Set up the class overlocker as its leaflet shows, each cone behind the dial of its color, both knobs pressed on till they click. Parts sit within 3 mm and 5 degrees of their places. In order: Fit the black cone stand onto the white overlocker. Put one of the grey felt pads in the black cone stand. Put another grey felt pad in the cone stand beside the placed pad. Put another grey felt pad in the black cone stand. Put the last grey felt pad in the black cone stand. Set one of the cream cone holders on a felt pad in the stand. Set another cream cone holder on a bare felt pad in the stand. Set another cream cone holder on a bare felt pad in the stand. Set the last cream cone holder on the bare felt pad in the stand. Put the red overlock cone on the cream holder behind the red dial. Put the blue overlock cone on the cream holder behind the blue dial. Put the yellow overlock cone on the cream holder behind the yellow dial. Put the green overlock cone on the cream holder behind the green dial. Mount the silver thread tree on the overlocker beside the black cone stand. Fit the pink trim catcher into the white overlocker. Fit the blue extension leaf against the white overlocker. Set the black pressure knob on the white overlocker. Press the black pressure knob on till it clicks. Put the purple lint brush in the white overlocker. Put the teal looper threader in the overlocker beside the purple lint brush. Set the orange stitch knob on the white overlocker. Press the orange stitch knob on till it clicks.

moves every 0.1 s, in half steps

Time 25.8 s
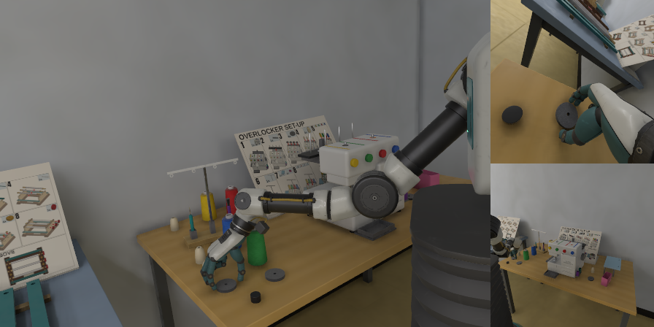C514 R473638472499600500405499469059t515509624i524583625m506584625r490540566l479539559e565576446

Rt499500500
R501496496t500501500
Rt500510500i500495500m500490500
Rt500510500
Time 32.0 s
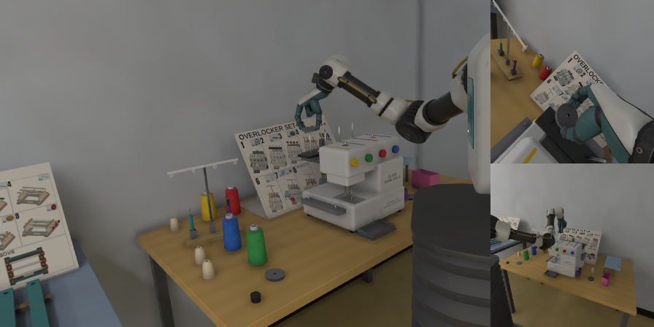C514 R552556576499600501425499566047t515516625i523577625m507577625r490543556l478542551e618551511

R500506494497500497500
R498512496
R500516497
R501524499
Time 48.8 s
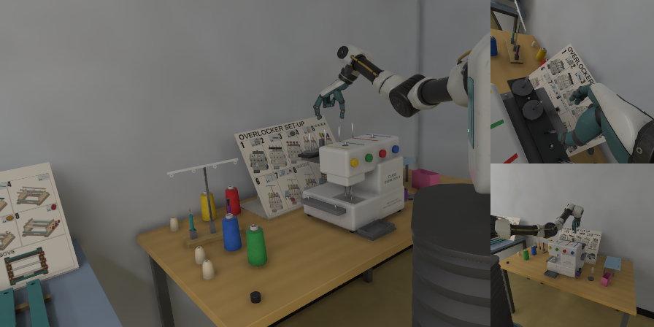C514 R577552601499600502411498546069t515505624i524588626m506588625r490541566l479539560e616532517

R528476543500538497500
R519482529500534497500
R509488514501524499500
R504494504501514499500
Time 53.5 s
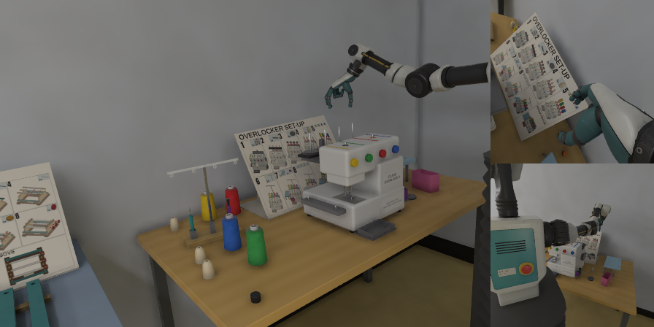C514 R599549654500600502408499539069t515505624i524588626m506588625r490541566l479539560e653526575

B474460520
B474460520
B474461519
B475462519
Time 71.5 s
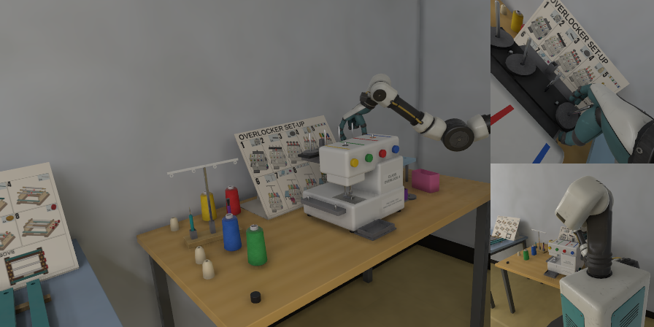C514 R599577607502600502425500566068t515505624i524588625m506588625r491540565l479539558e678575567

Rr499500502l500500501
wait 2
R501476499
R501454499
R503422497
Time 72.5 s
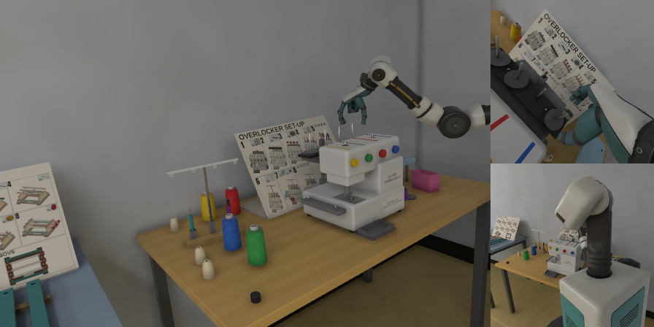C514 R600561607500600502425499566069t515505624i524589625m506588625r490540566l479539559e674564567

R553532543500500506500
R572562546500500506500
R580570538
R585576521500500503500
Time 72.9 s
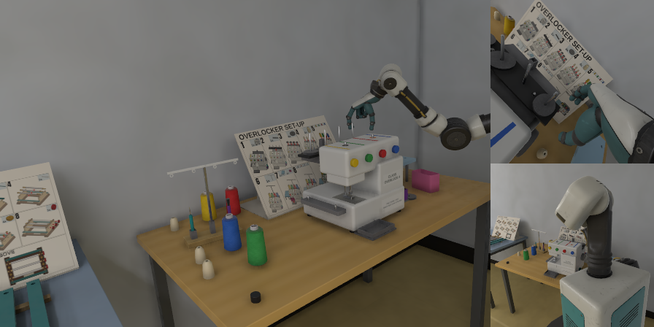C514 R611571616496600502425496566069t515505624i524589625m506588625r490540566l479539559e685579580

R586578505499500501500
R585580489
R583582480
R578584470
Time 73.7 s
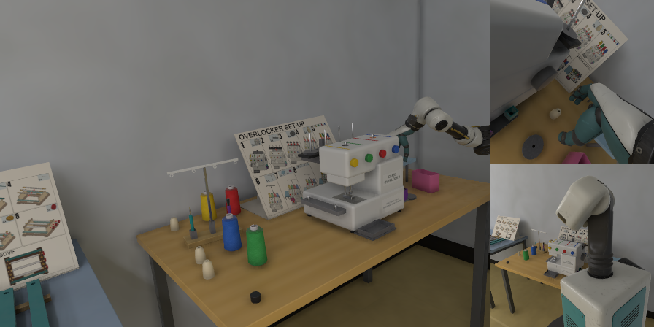C514 R641604607495600502425495566069t515505624i524589625m506588625r490540566l479539559e732594608

R550590448
R537584455498500496500
R526576467
R514554480500500497500
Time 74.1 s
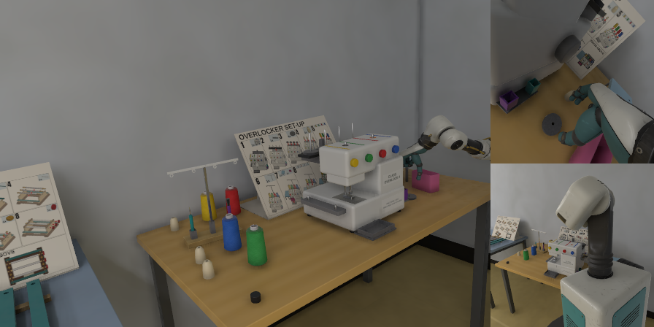C514 R649621598497600501425498566069t515505624i524589625m506588625r490540566l479539559e741605600

R507532490500500497500
R503512497
hold
hold
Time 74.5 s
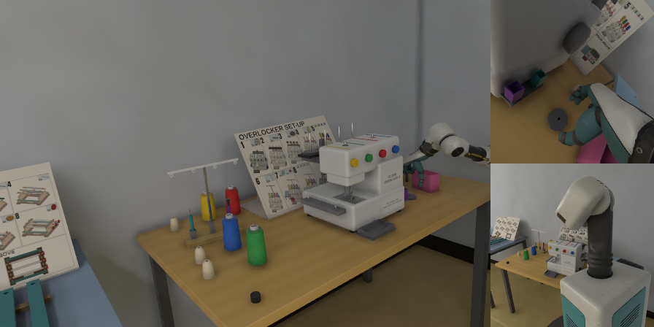C514 R650626598499600501425499566069t515505624i524589625m506588625r490540566l479539559e743609596

hold
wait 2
R499496499
hold
R499496499
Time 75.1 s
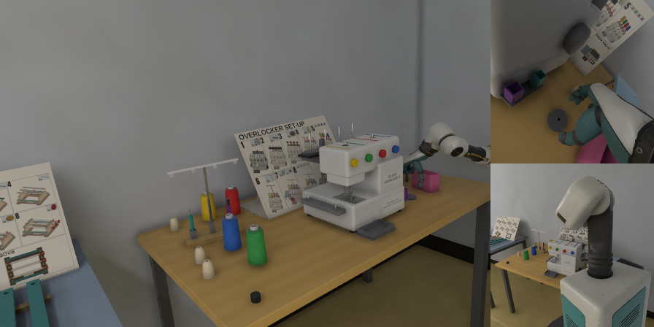C514 R649626598499600501425499566069t515505624i524589625m506588625r490540566l479539559e742609596

hold
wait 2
R503516497
R501536496
R501554496501500499500
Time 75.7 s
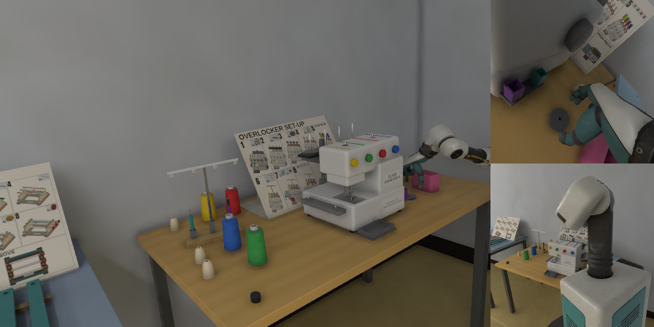C514 R649630598499600501425499566069t515505624i524589625m506588625r490540566l479539559e743611594

R501552496t500505500i500495500m500495500
R503540497
R501524499m500495500
R501508499i500499500m500499500
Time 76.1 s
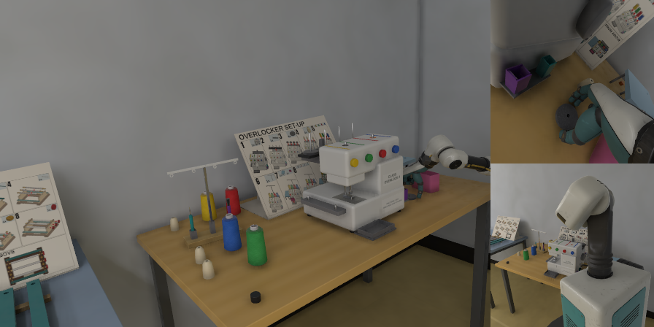C514 R649638597500600501425499566060t515509624i524584625m506584625r490540566l479539559e745615588

Rt500507500i499497500m500497500r500501498l500501499
Rt500502500i500499500m500498500r501500500l500501500
Rt500507500i500496500m500496499r500500498l500501499
Rt501512499i500493500m500493499r500500497l500500497
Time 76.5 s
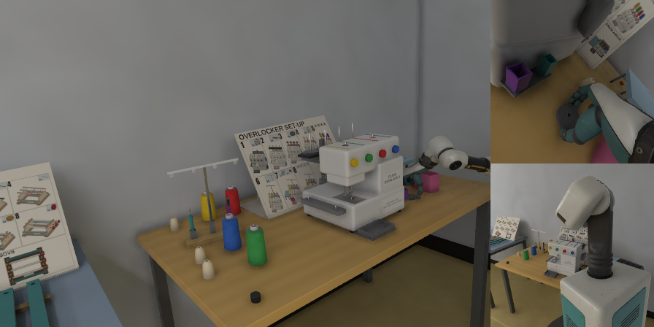C514 R650639597500600501425499566055t515512625i524583625m506581625r490540565l479539559e745615588

Rt501515498i499492499m500493498l501500497
Rt501514498i499492499m500492499r500500497
Rt500514498i499493499m500491499r500500497l501501498
Ri500493499l500501498
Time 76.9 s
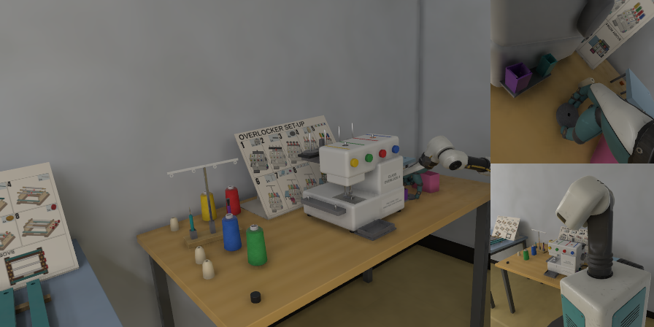C514 R649639597500600501425499566047t515516624i523578625m506578625r490540562l479540555e745615588

Rr500500497l500500498
Rr500501497l500500498
hold
R501494499
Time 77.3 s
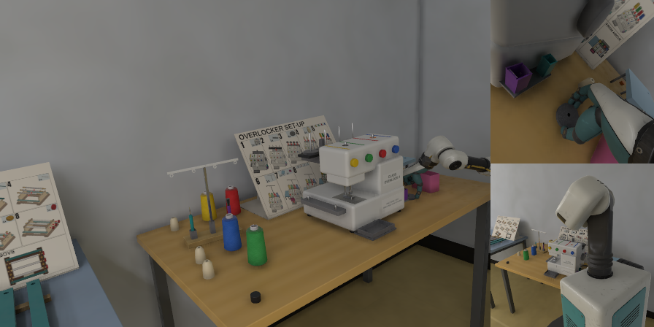C514 R649639597500600501425499566047t515516624i524578625m506578625r490541558l479540553e745615588

R500480500501500501500r500501498l500501498
R499458504503498503500
R489428514506496506500
R481406526509496505500t501514498r500501499l500501499
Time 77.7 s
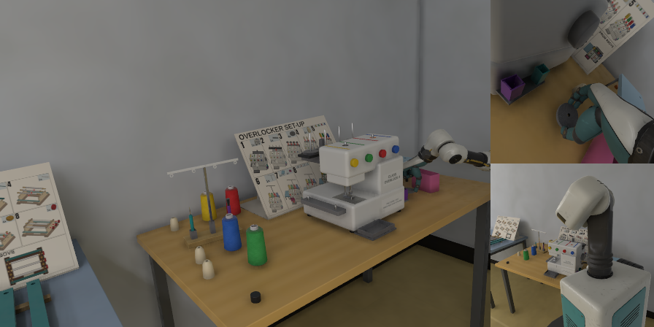C514 R648630600497600504424496565047t515516624i524577625m506577625r490542556l478541551e744612592

R473392535509496505500
R468388536507496504500
R464386535
R461386529504498501500
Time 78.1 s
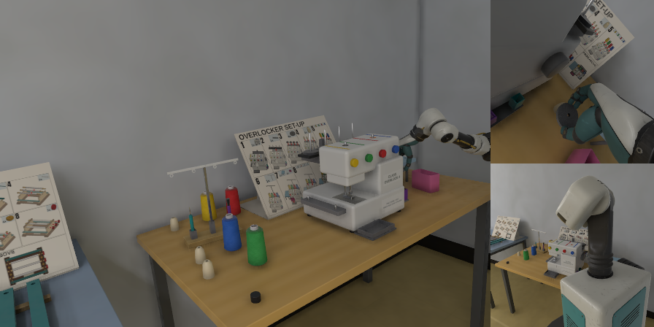C514 R641608607495600508423491563047t515516624i524577625m506577625r490542556l478542550e735600604

R458386526504498501500
R455388524504496501500
R452390524503496503500
R448390520503496503500
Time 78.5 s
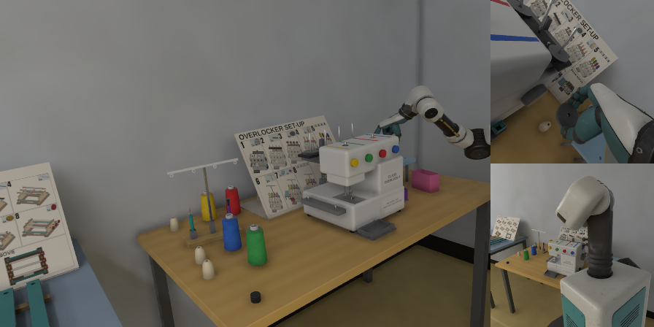C514 R632587612494599509422489561047t515516624i524577625m506577625r490542556l478542550e718595601

R444392516503496503500
R439392509503494500500
R435396504503494500500
R431400497501494501500
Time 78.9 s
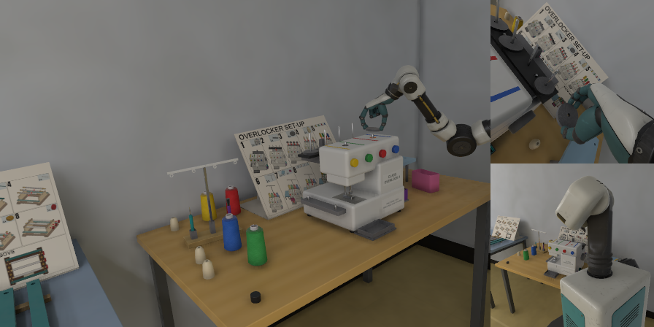C514 R620568615494599510419489558046t515516624i524577625m506577625r490542556l478542550e694586587

R423404491501494501500
R417412479500492500500
R410426467500490500500
R404442456499488499500
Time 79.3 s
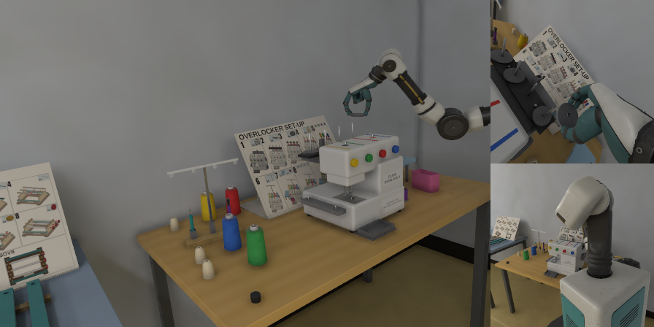C514 R603552610494599508416491553046t515516624i524577625m506577625r490542556l478542550e677566573

R402466443497488497500
R405486434496488496500
R422514437493488496500
R442530448490490496500
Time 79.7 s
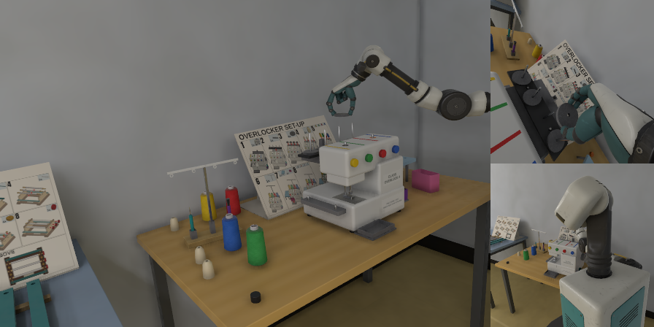C514 R586551599498600504411496546046t515516624i524577625m506577625r490542556l478542550e670548561

R470534471491494497500
R488526486
R501512499499500501500
R504504498
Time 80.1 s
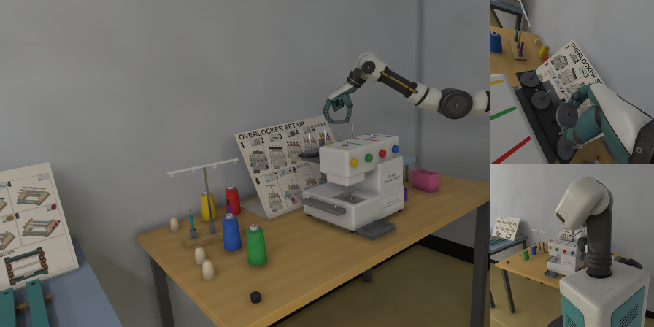C514 R583556596499600501410499544046t515516624i524577625m506577625r490542556l478542550e670546559

R504496498
hold
hold
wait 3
R507496498
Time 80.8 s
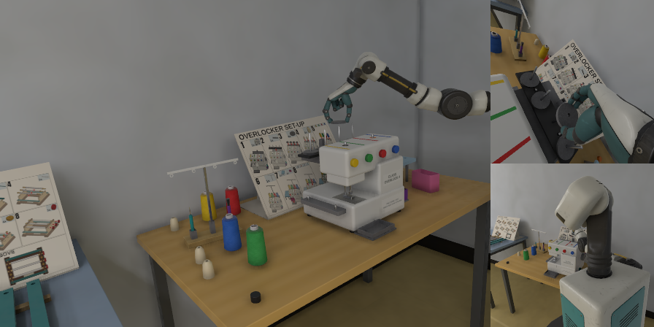C514 R583556596499600501410499544046t515516624i524577625m506577625r490542556l478542550e670547559

Rt502514498i499494500m500492498r499501500
hold
hold
R503498497501500499500
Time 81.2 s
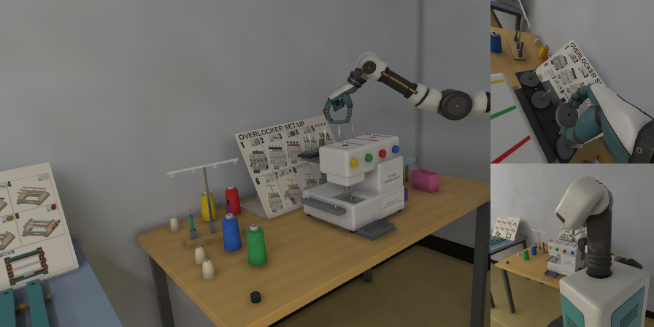C514 R583556596499600501410499544047t516516624i524578626m506577625r490543556l478542550e670547560

R503500497504500496500
R503500497507500496500
R504502496507500496500
R504504498506500497500
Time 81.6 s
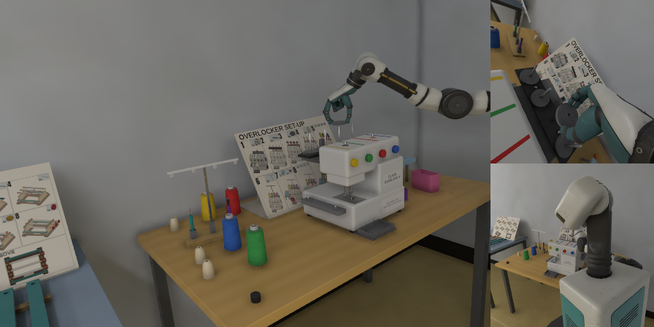C514 R583557596502600505410500544047t516516624i524578626m506577625r490543556l478542550e670546558

R504510498
R504518498
R504528496t500514498
R503546497
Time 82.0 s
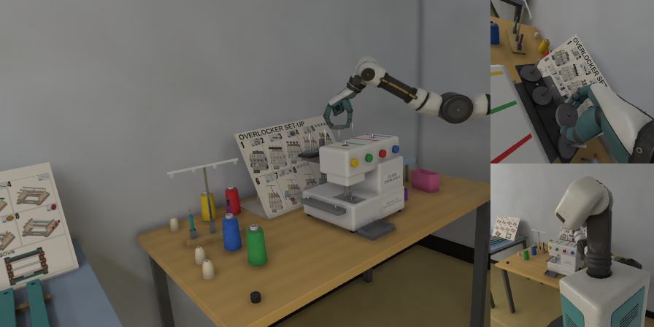C514 R583562596502600506410500544047t516516624i524578626m506577625r490543556l478542550e670550558

R504562498
R504570498
R504564498
R504544498
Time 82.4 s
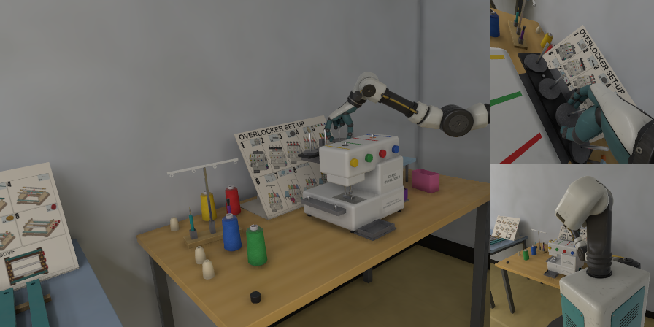C514 R583575596502600506410500544046t516516624i524578626m506577625r490543556l478542550e671561559

R504524498t499511498i499495499m500494498
R503506497t500504500i500498500m500498500
Rt500499500i500501500m500501500
Rt501497500i500504500m500503500
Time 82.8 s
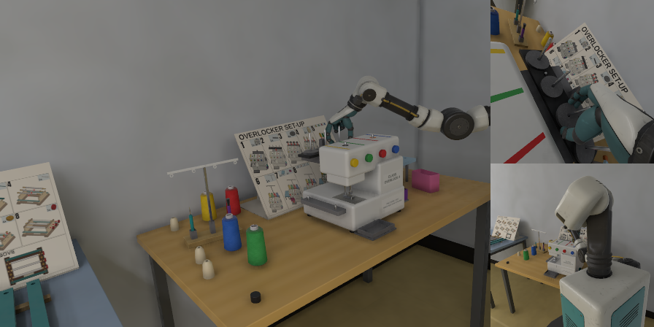C514 R583577596502600506410500544049t515514624i524578626m506578625r490543556l478542550e672564559

Rt500495500i500506500m500505500
Rt500489500i500512500m500511500r500498503l501498504
Rt499492500i500512500m500509500r501497504l500499503
Ri500510499m500505500r500498507l501498506
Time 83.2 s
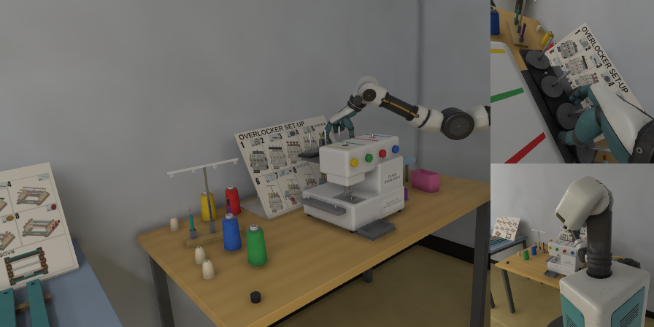C514 R583578596502600506410500544069t515505625i524590626m506588625r490541559l478541553e672564559

Ri500502500r500500504l500499503
Ri500498500r500500503l501498503
Ri500496500r500500502l501499503
Rr500500502
Rr500500502
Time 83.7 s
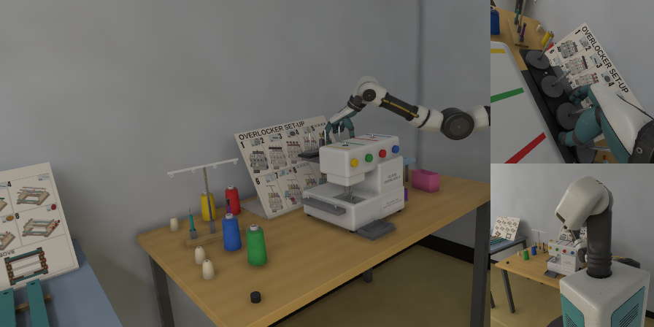C514 R583578596502600506410500544069t515505624i524588625m506588625r490541564l479539558e672564559

Rr500500502l500500501
R504486498
R504466498
R504438498
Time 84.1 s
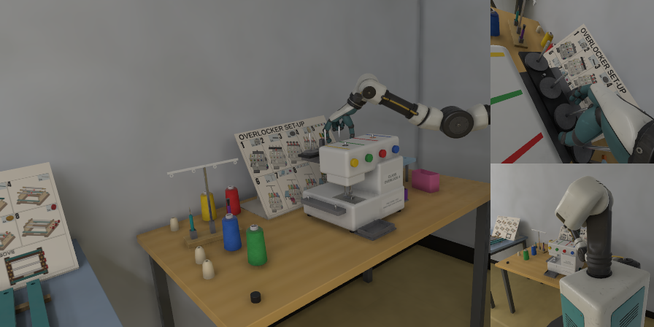C514 R583574596502600505410500545069t515505624i524588625m506588625r490540566l479539559e672562559

R503412497
R509406503t500512500i500489500m500489500
R520422511t500504500i500497500m500498500
R542452529499500501500t500503500i500496500m500496500
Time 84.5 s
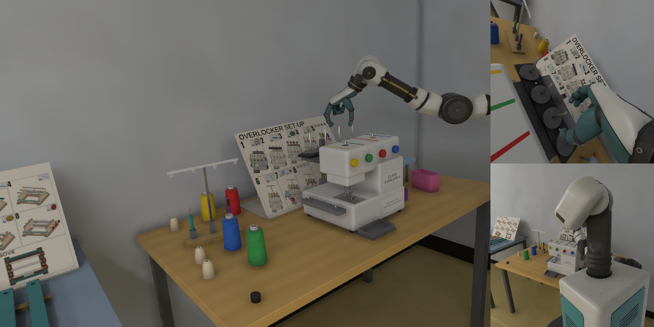C514 R585559598502600505410500544057t515511625i524582625m506583625r490541566l479539559e670551559

R566470549497498503500t500503500i500495500m500495500
R585492562497498503500i500495500m500495500
R596510564497498503500i500495500m500495500
R599532558496498502500t500504500
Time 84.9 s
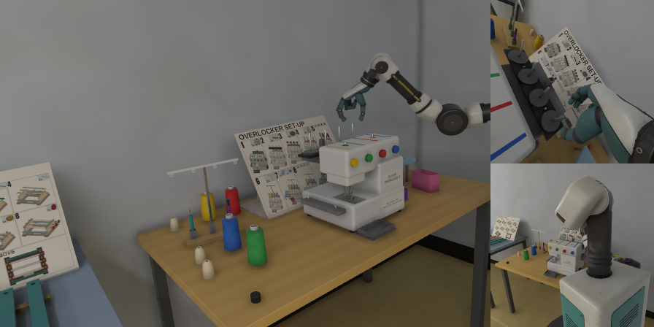C514 R601559610500600504410498543049t515514625i524578625m506578625r490541566l479539559e675562571

R595552551497496500500t500504499i500497500m500497499
R587570545497496500500t500502500i500499500m500499500
R579584533497496500500t500504500i500497500m500497500
R570592525497496500500t500500501i500501500m500501500
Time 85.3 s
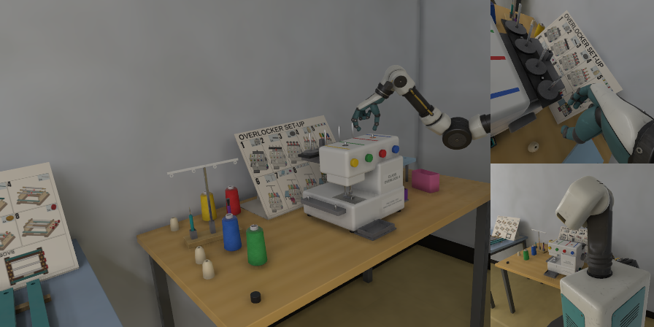C514 R617573618499600502409498541043t515518624i524575625m506576625r490541566l479539559e692579590

R561600517
R554606510497496500500t500499500m500501500
R547610503497496500500
R540612499497494500500
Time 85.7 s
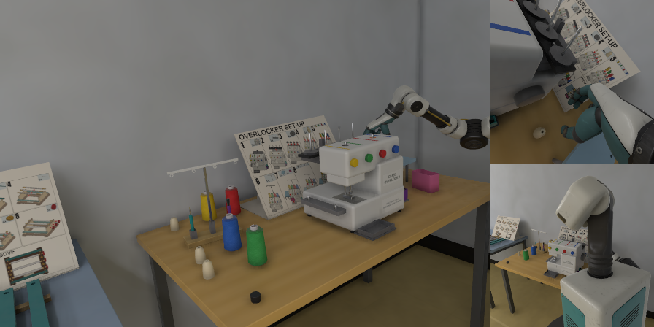C514 R627594620499600502408499539045t515517625i524577625m506577625r490541566l479539559e718586607

R532612495
R527608492499496499500
R520596491499496499500
R514572491
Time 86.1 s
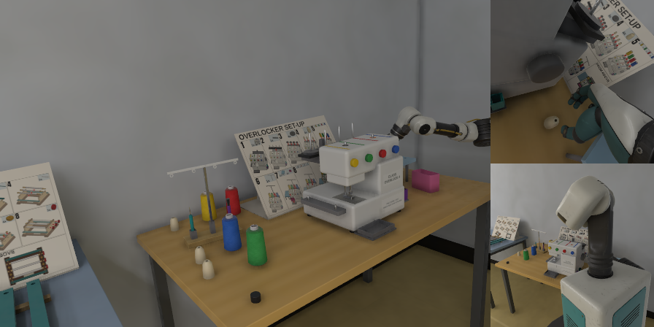C514 R632615619500600500407500536045t515517625i524577625m506577625r490541566l479539559e733587612

R508546494500498500500
R504522496500498500500
hold
hold
